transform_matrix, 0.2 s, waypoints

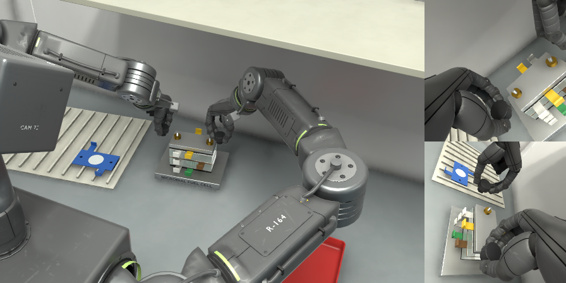R 597 -81 953, 0 -1 -100, 37 93 -1, 21, tips 13 22 105, 21 55 106, 4 56 106, -9 36 47, -18 35 43. L 573 58 950, 0 0 -100, -99 -12 0, 22, tips 13 -22 104, 20 -57 105, 5 -55 105, -8 -36 47, -18 -35 43. Base. Camera -169 -349 1575, 74 27 -62, 38 -92 4
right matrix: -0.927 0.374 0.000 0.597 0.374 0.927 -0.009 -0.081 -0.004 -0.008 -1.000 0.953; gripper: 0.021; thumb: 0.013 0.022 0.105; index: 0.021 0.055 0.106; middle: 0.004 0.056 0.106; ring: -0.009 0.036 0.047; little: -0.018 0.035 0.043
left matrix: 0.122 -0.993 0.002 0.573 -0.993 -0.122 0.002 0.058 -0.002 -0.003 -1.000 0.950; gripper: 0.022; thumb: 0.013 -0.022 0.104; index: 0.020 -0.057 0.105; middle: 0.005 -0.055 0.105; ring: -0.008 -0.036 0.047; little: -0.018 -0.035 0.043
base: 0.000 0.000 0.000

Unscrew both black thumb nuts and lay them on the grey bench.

right matrix: -0.766 0.643 -0.001 0.570 0.643 0.766 0.000 -0.106 0.001 0.000 -1.000 0.945; gripper: 0.006; thumb: 0.014 0.035 0.101; index: 0.020 0.050 0.104; middle: 0.004 0.049 0.104
left matrix: -0.191 -0.982 -0.006 0.539 -0.982 0.191 0.004 0.076 -0.003 0.007 -1.000 0.944; gripper: 0.006; thumb: 0.015 -0.034 0.101; index: 0.019 -0.051 0.104; middle: 0.005 -0.050 0.104; ring: -0.009 -0.035 0.048; little: -0.018 -0.034 0.043
